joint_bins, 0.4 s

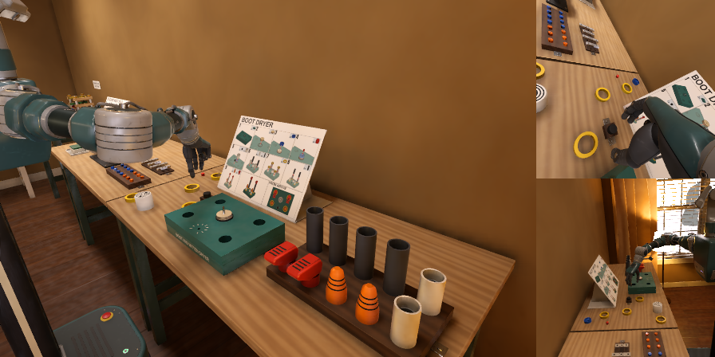R joints 79 73 -88 121 79 -47 6, 467 -179 138, 0 0 -100, 71 70 0, 55, tips 16 12 125, 24 81 125, 6 82 125, -10 40 66, -22 39 60. Torso joints 611. Base. Camera -3 -1101 498, 60 70 -37, 74 -67 -5

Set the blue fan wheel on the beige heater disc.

126 66 133 99 73 103 215 145 127 128 128 128 128 128 128 128 128 128 128 128 128 128 128 128 128 128 128
